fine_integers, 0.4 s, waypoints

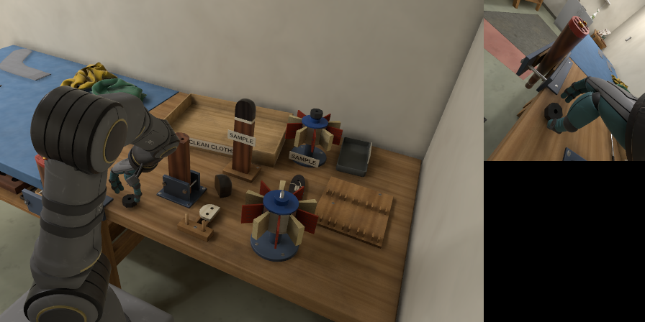R 360 160 37, -1 0 -100, 9 100 0, 48, tips 13 9 104, 17 69 105, 3 70 105. Base. Camera -150 -354 636, 75 32 -58, 44 -90 6
35994,16015,3715,-1386,-31323,-8,4776,1287,912,10444,1742,6921,10522,333,6976,10534,0,0,0

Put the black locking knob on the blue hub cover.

36082,15835,2115,-3124,-31314,18,3686,1292,1520,10446,1741,6310,10523,334,6352,10537,-38,61,0
